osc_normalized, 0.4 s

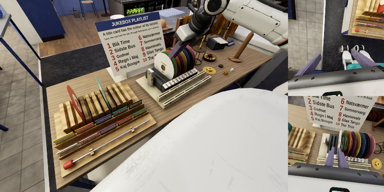R 435 -499 1007, 47 -5 -88, -10 -99 1, 14. L 270 280 1062, 0 0 -100, 12 -99 0, 128. Base. Head -41 49. Camera 129 -51 1303, 50 -43 -75, -65 -76 0

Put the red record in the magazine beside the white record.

[0.074, 0.555, 0.011, 0.004, -0.003, -0.018, 0.75, 0.000, 0.000, 0.000, 0.000, 0.000, 0.000, -1.00, 0.000, 0.000, 0.000, 0.000, 0.000]
